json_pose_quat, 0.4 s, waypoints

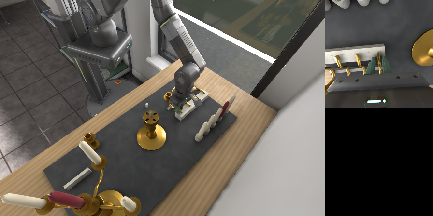R 598 -266 61, -1 0 -100, -45 -89 0, 18. Camera 649 -738 742, -16 54 -83, 94 33 4
{"arm": {"position": [0.598, -0.266, 0.061], "rotation": [0.001, 0.972, -0.234, -0.003], "gripper": 0.018}}

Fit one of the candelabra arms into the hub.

{"arm": {"position": [0.598, -0.266, 0.072], "rotation": [0.001, 0.972, -0.233, -0.002], "gripper": 0.000}}
